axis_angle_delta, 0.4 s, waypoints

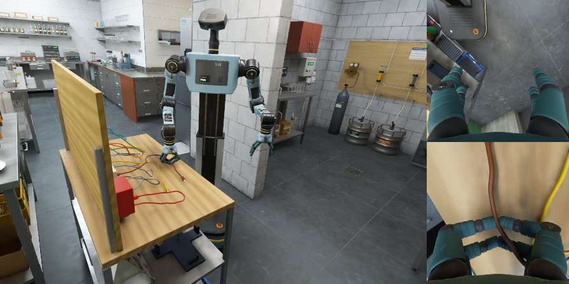R 325 -209 857, 1 1 -100, 50 -86 0, 0, tips 19 -6 107, 19 7 107, -19 4 109, -19 -5 109. L 271 340 952, 0 0 -100, 0 100 0, 112, tips 19 66 131, 19 -66 131, -19 -66 131, -19 66 131. Base. Camera 1543 106 1540, -92 -5 -39, -7 100 5

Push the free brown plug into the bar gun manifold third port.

right position: 0.0 0.0 1.2; rotation: 0.13 -0.50 -0.86 0.1; gripper: 2.4; thumb: 0.0 -2.4 2.0; index: 0.0 1.9 1.9; middle: 0.0 2.3 1.8; ring: 0.0 -2.3 1.8
left position: 0.0 0.0 0.0; rotation: 0.40 -0.60 -0.70 0.5; thumb: 0.0 0.0 0.0; ring: 0.0 0.0 0.0
base: 0.1 0.1 0.0
